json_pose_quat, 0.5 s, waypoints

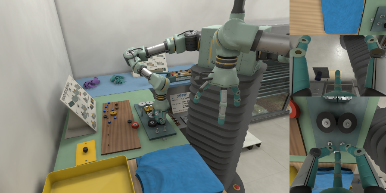R 330 -218 88, -1 0 -100, -53 85 0, 11, tips 0 -12 146, 12 7 146, -13 7 147. L 436 122 360, 0 0 -100, 0 -100 0, 142, tips 0 82 147, 71 -41 147, -71 -41 147. Base. Camera 971 299 674, -63 -63 -46, -69 72 -4
{"right": {"position": [0.330, -0.218, 0.088], "rotation": [0.003, 0.275, -0.961, -0.001], "gripper": 0.011, "thumb": [0.000, -0.012, 0.146], "index": [0.012, 0.007, 0.146], "middle": [-0.013, 0.007, 0.147]}, "left": {"position": [0.436, 0.122, 0.360], "rotation": [0.001, -1.000, 0.000, 0.001], "gripper": 0.142, "thumb": [0.000, 0.082, 0.147], "index": [0.071, -0.041, 0.147], "middle": [-0.071, -0.041, 0.147]}, "base": [0.000, 0.000, 0.000]}

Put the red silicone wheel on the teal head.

{"right": {"position": [0.331, -0.218, 0.092], "gripper": 0.017, "thumb": [0.000, -0.020, 0.147], "index": [0.018, 0.010, 0.147], "middle": [-0.018, 0.011, 0.147]}, "left": {"position": [0.436, 0.123, 0.360], "rotation": [0.000, -1.000, -0.001, 0.001]}}
